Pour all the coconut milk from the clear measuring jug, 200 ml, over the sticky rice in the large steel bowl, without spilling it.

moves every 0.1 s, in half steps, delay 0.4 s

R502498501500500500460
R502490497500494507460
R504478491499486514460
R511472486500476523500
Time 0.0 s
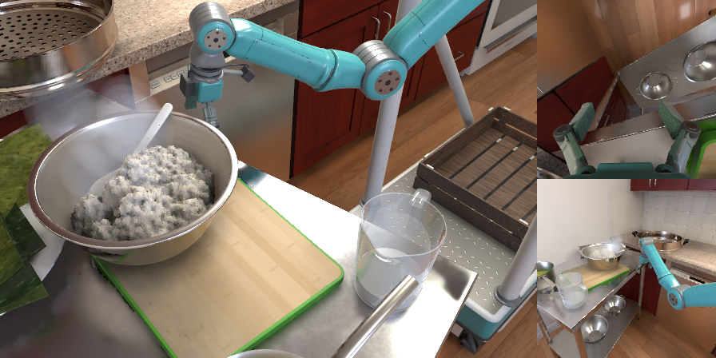C542 R467677487483598506542513410096

R517472481501468531500
R525472477503458535500
R533474473508448536500
R540474470509442537500
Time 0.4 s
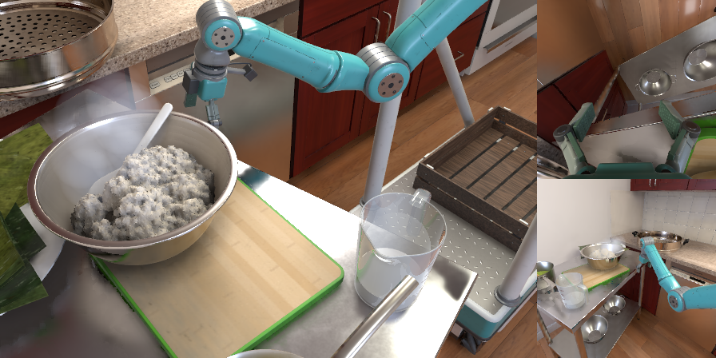C542 R468674485475597504548516414096

R544474468511440536460
R547472465512440534461
R549472465513440535500
R549470465515438534500
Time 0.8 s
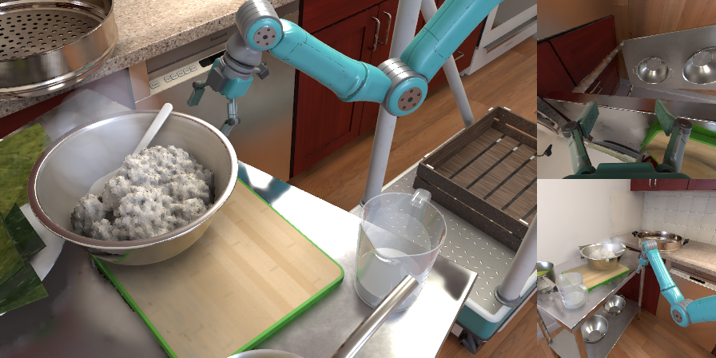C542 R474669480451587495568534435078

R551470463515438534500
R552468459515440534500
R553468457513440535500
R553468457513440535500
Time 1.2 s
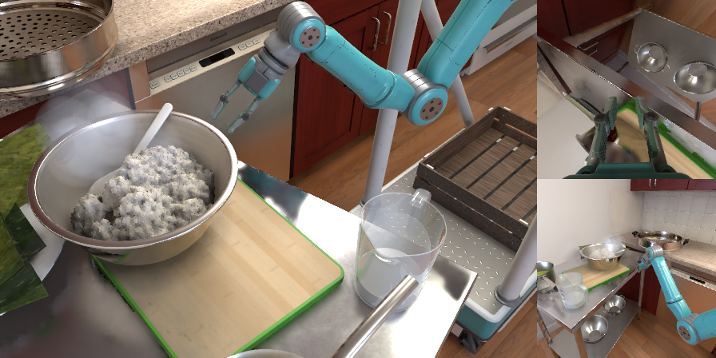C542 R484663472436573476577558473030

R553468457515440537500
R554468456514442538500
R554470456511442538500
R552468454510442540500
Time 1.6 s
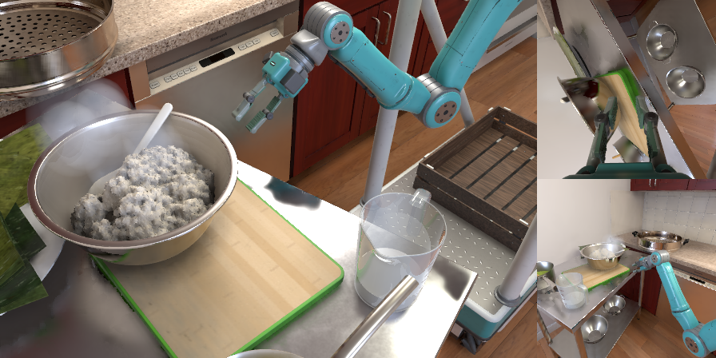C542 R495656463435560454562577514030

R552468454510442543500
R554472456510442543500
R552474454507444543500
R551476456506444545500
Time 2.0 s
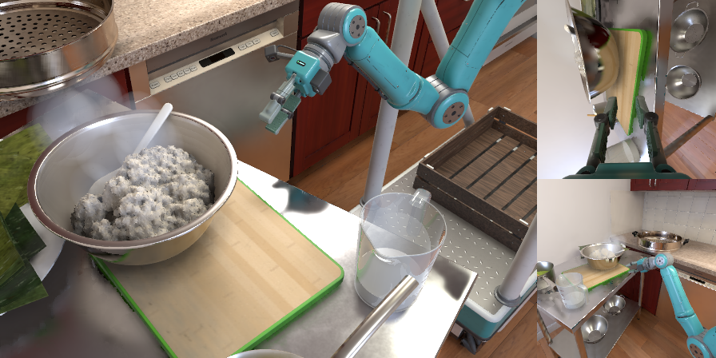C542 R507650453444548433525587542030

R550478458506444545500
R550482458504444544500
R548486456503446545500
R546488460502446547500
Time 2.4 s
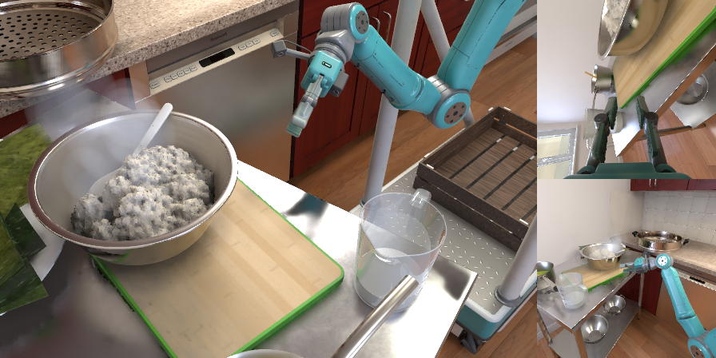C542 R518644443462537415476584548030

R546492462500444546500
R548496464498444546500
R548498464498444546500
R548502464496444545500
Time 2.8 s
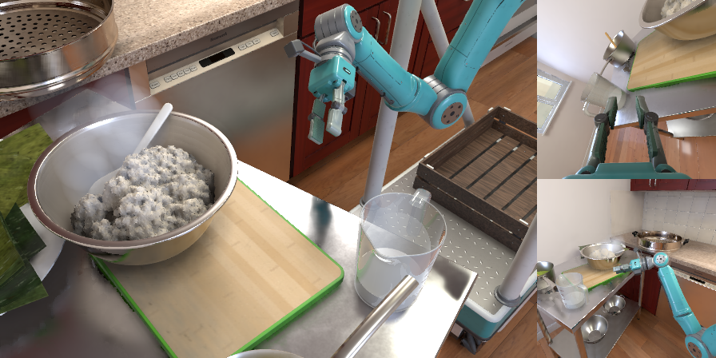C542 R529641434487531406433567532030

R547506465494444544500
R544508468497446540500
R539510475498450536500
R536510479497456530500
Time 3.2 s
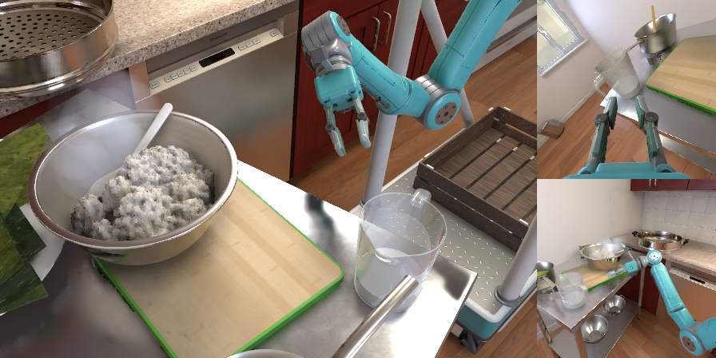C542 R539640425516531406408539497030

R529508485496464525500
R520506490498476516500
R514502495498484509500
R508500499499492504500
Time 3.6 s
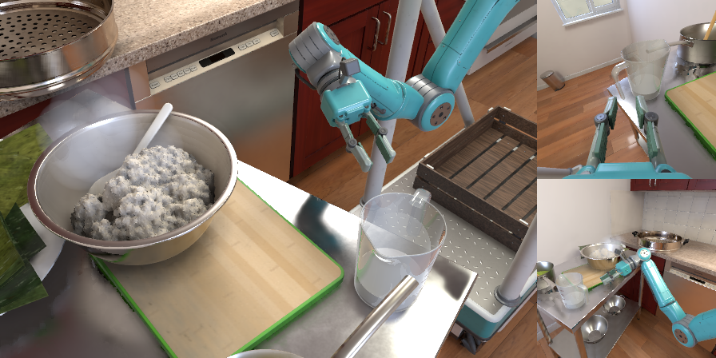C542 R548643419541536416409511460030

hold
R502498501
hold
hold
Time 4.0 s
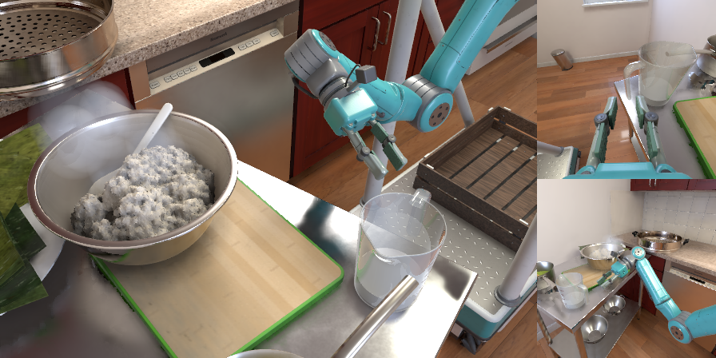C542 R552644417551540424417500445030

hold
hold
R503496502
hold
R502496501
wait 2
R501500498500496500500
R502506494500492500500
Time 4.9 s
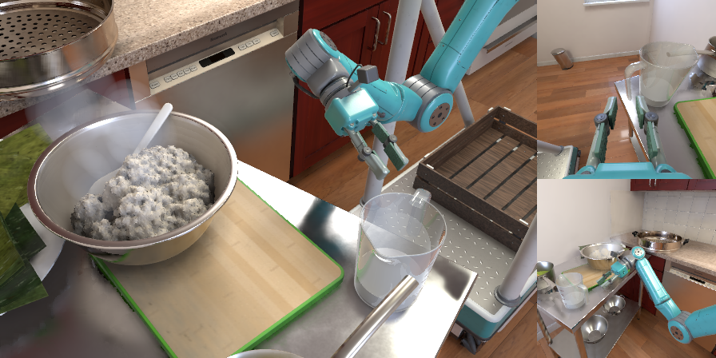C542 R552644417551540424417500445030

R504514485499486502500
R506518479499480502500
R510524470500474500500
R518528461502470501500
R530522455502474501500
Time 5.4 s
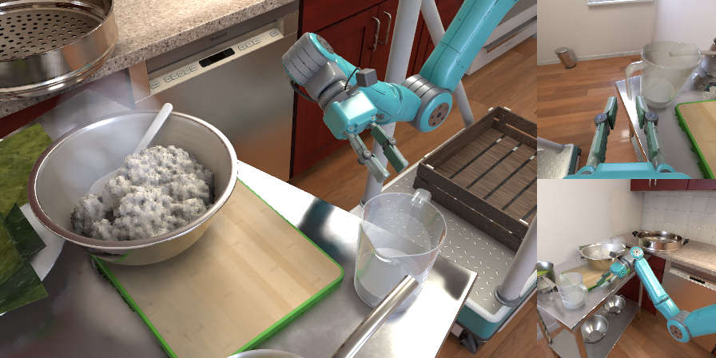C542 R552646415554540426419500441030

R537514455500482500500
R539508462
R536500469
R526498482
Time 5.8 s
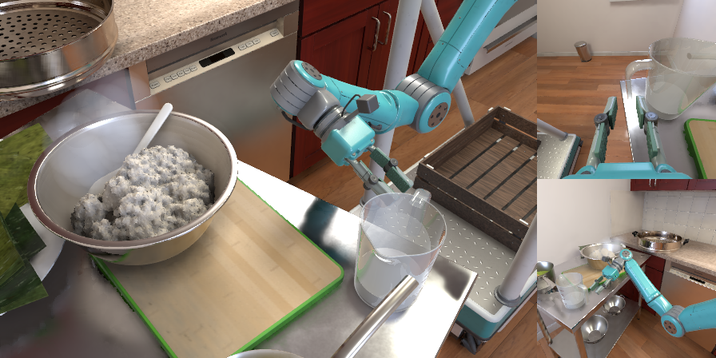C542 R555651408568540438433500426030

R516498489
R508498496
hold
hold
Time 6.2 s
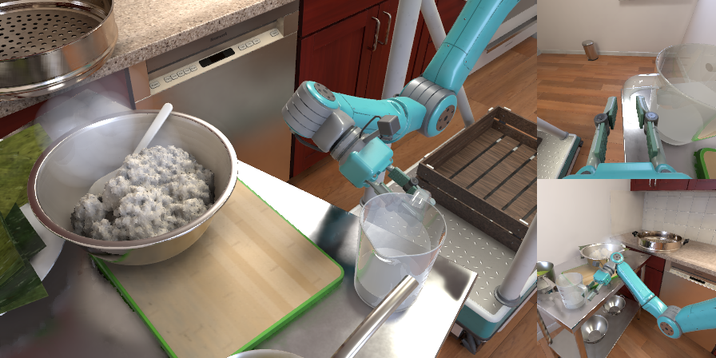C542 R563653400571540442437500422030

R500496503500498500470
hold
R502498501
R502498501
hold
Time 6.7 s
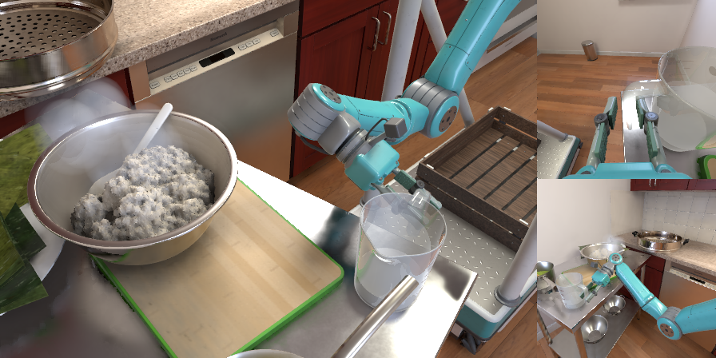C542 R564653399571540442437500423030

hold
R502496501
R502490501
R500480503
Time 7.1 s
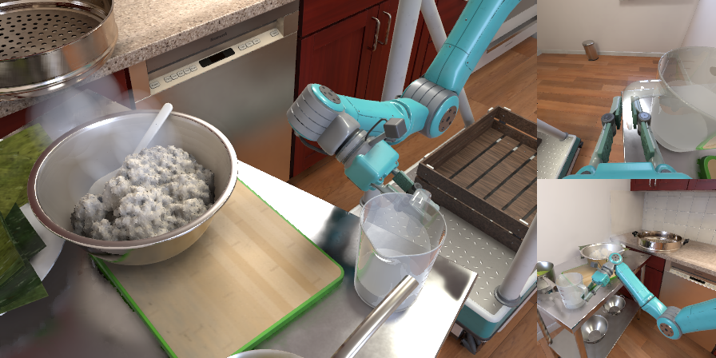C542 R564653399572540443437500422010

R500464503
R499448502499502502500
R500440500498506503500
R500442497497510500500
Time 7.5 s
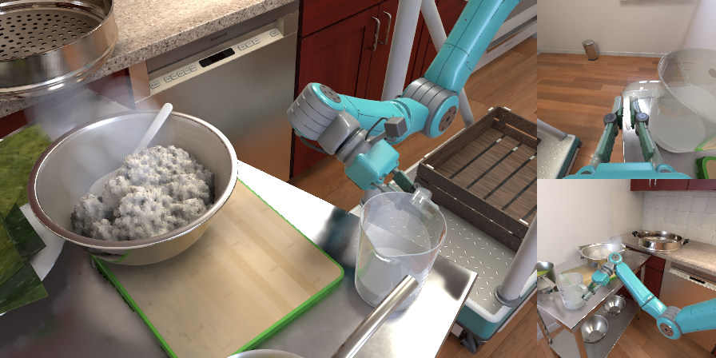C542 R564653399572540443438500422009

R500456497497510500500
R500472500497506500500
R502486501
hold
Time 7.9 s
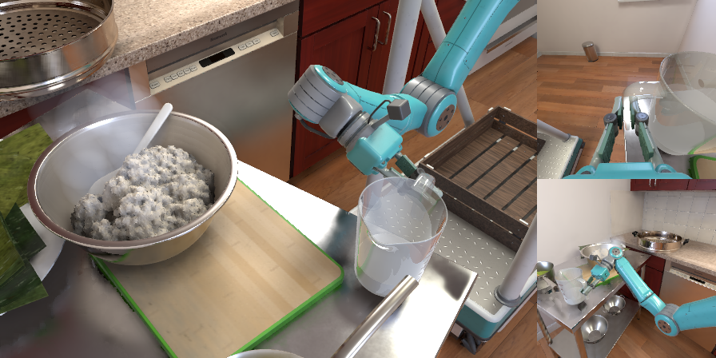C542 R564644399570541442436501423009

hold
R502496501498500503500
hold
R500494503496502502500
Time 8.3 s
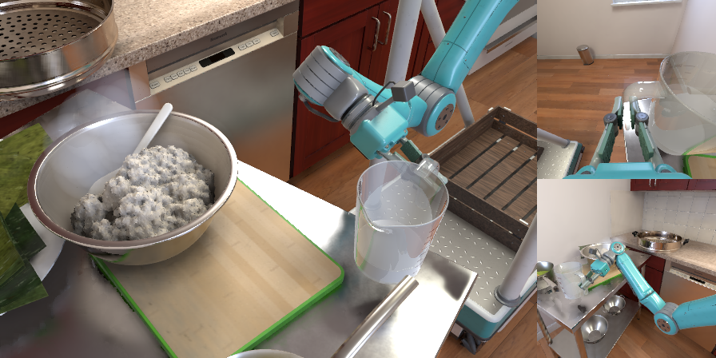C542 R564637398568540438432501427009

R499492502
R500486500499504502500
R500476497499508502500
R495468496498514503500
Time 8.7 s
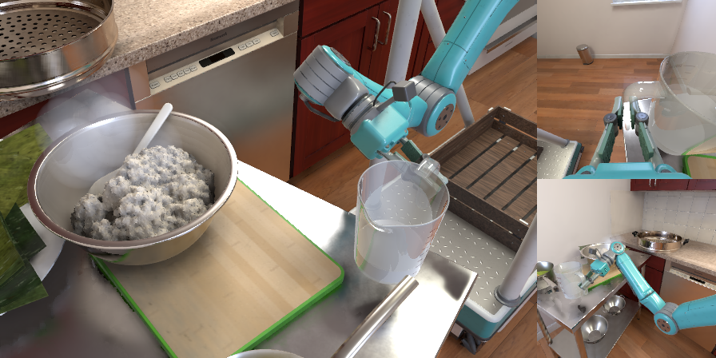C542 R564637398567540438432501427009

R491462496496518502500
R486458495497522500500
R479452494499526502500
R469450494499532502500
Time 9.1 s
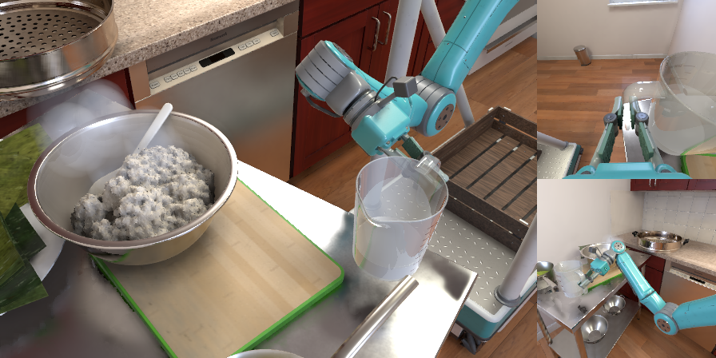C542 R563635398565540435429501429009

R458450493497534500500
R448452493498534499500
R439454494500534497500
R435454496502534494500
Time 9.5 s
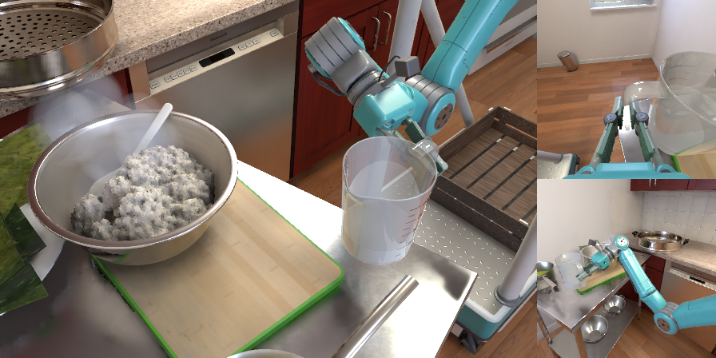C542 R560627396553540426419500442009

R431456498503534490500
R431458498501532486500
R430460499501530483500
R430462499500528480500
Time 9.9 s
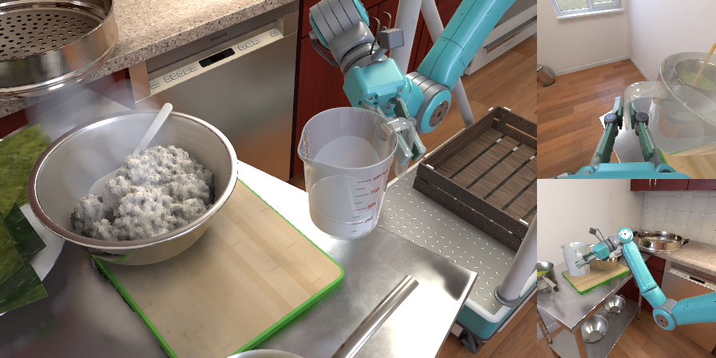C542 R549617394534540415407502464009

R431464498501526478500
R433466499500524477500
R436466502498524476500
R440470502497524475500
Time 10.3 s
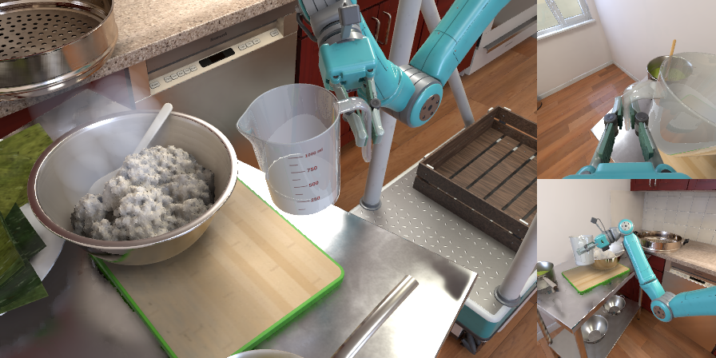C542 R533609393517539410402515488009

R443472502497522475500
R448476503495518476500
R458478503496516479500
R466482505496514482500
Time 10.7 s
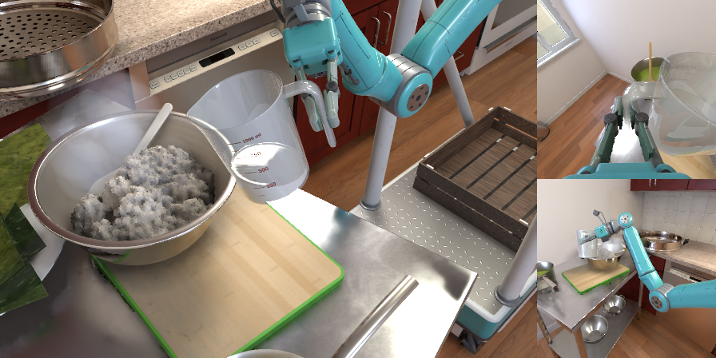C542 R518602392508537408406533506009

R474484505495512486500
R480488503496508489500
R489490502498506493500
R495492504500504497500
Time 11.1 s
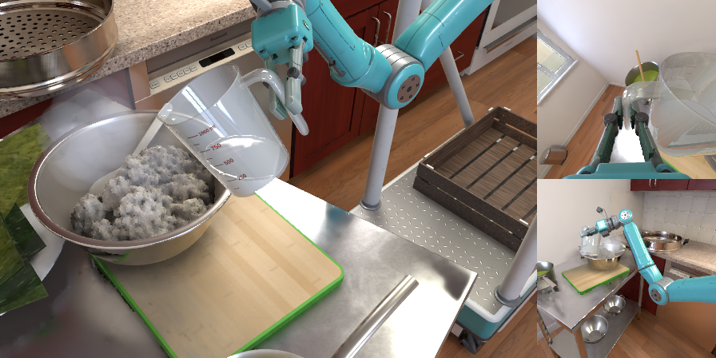C542 R507598392502534406416551517009

hold
R502496501
hold
hold
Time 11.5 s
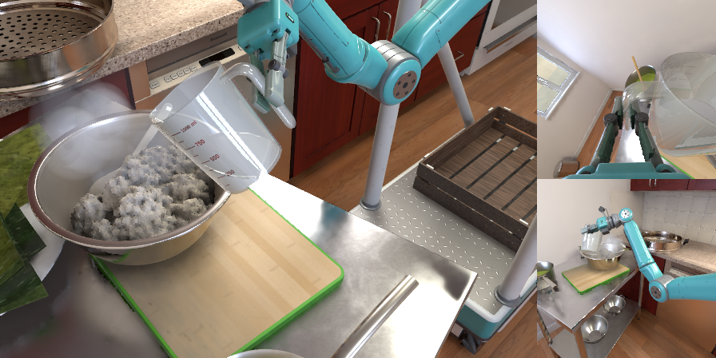C542 R502596393499532405423560521009

hold
hold
R500494503501500498500
R498492503499500494500
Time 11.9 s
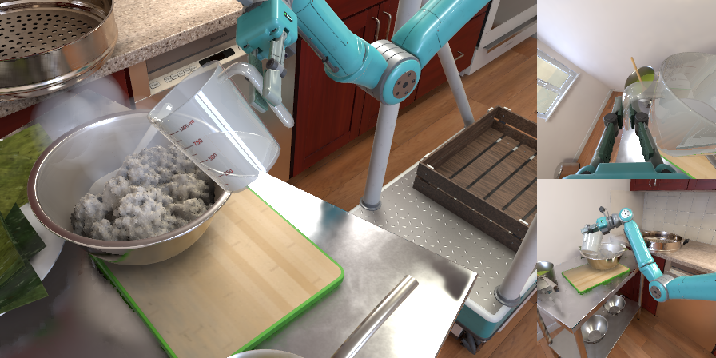C542 R501596393498532405423560522009

R494490505497500490500
R488488506495500486500
R482486507493500480500
R477486510491500476500
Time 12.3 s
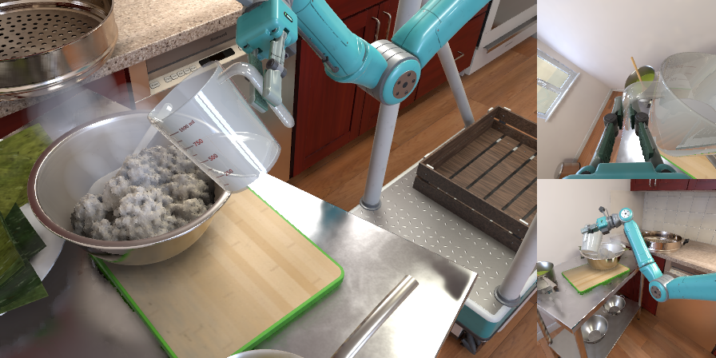C542 R501595393498532405424561522009

R473488512492500474500
R474490511492500474500
R476494509494502478500
R478496509495502481500
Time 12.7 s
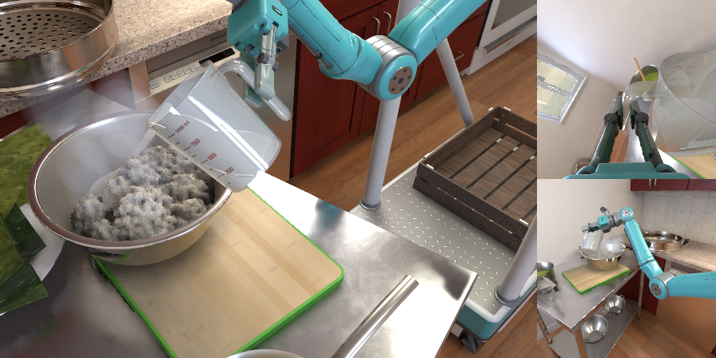C542 R499594393502529404432570519009

R484494508495500486500
R488496506496500489500
R488496506496500489500
R487498507497500488500
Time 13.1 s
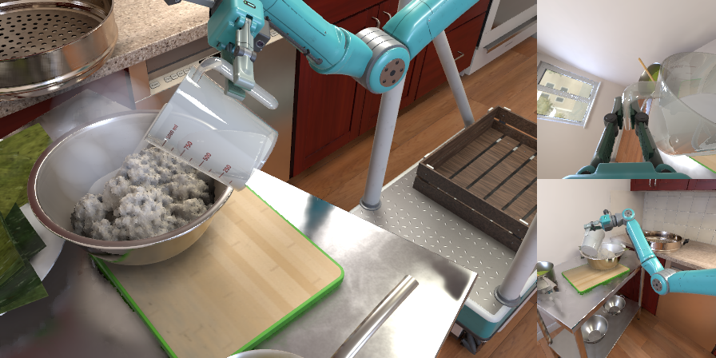C542 R492593395507522403447584515009

R487498507496500489500
R486500505496500489500
R486498505497500488500
R485498506498502489500
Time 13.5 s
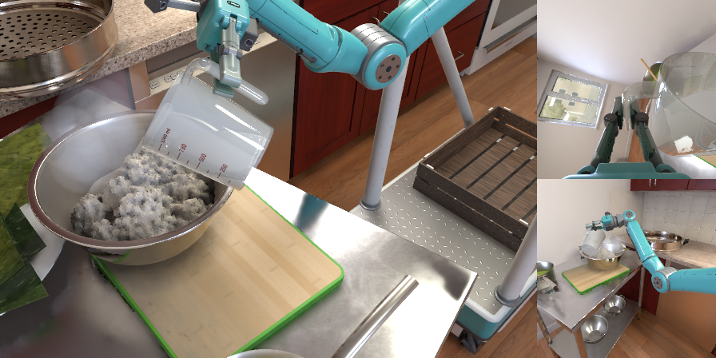C542 R489593396509518402456589512009

R484498508497502490500
R484500508496500489500
R484500508497500488500
R485498506497500488500
